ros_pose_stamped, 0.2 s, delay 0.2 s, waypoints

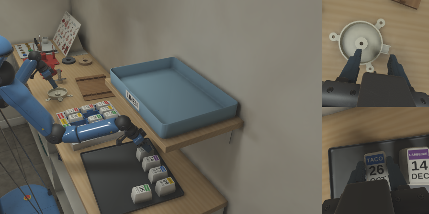R 660 -432 75, 57 -4 -82, -6 -100 0, 45. L 397 350 112, 39 0 -92, 0 -100 0, 55. Base. Camera 21 -1544 1141, 45 71 -54, 86 -51 6
right_pose: {position: {x: 0.6596, y: -0.4321, z: 0.0752}, orientation: {x: 0.954, y: -0.028, z: 0.298, w: 0.010}}
right_gripper: {position: 0.0450}
left_pose: {position: {x: 0.3975, y: 0.3496, z: 0.1115}, orientation: {x: 0.980, y: 0.000, z: 0.199, w: 0.001}}
left_gripper: {position: 0.0549}
base: {forward: 0.0000, left: 0.0000, turn_left: 0.000}

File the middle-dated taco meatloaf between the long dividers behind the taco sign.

right_pose: {position: {x: 0.6530, y: -0.4191, z: 0.1453}, orientation: {x: 0.956, y: -0.026, z: 0.293, w: 0.006}}
right_gripper: {position: 0.0429}
left_pose: {position: {x: 0.3980, y: 0.3495, z: 0.1113}, orientation: {x: 0.980, y: 0.000, z: 0.199, w: 0.001}}
base: {forward: -0.0005, left: 0.0001, turn_left: 0.000}
